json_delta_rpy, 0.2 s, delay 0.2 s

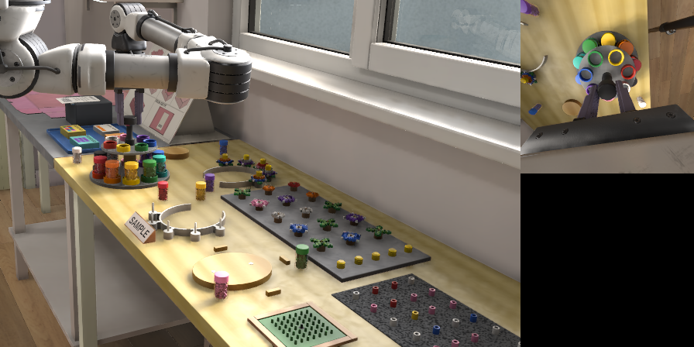R 476 276 137, -1 0 -100, -99 -16 1, 30. Base. Camera 256 -1178 488, 33 89 -31, 94 -33 5

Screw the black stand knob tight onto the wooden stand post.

{"arm": {"position": {"x": 0.0, "y": 0.0, "z": -0.5}, "rotation": {"roll": 0.0, "pitch": 0.0, "yaw": -18.8}, "grip": 0.18}}
